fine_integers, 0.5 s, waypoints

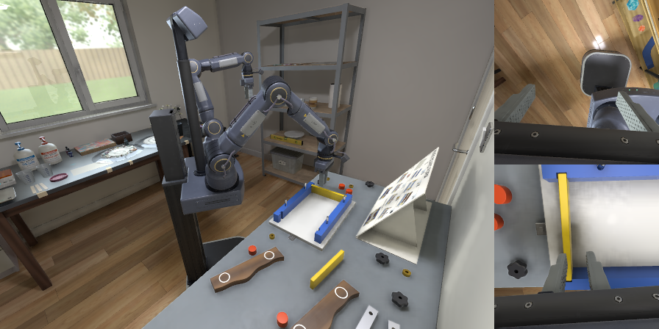R 519 -251 100, 1 0 -100, -77 -64 0, 25. L 311 320 414, 0 0 -100, 0 -100 0, 110. Base. Camera 20 -1053 653, 16 88 -44, 98 -21 -6
51869,-25115,10017,28445,-13311,117,2510,31054,31989,41410,31401,-1,-38,11000,0,0,0

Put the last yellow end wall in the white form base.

43212,-41625,12350,31075,-4725,25,3010,31054,31915,41430,31407,-1,-17,11000,2,3,3
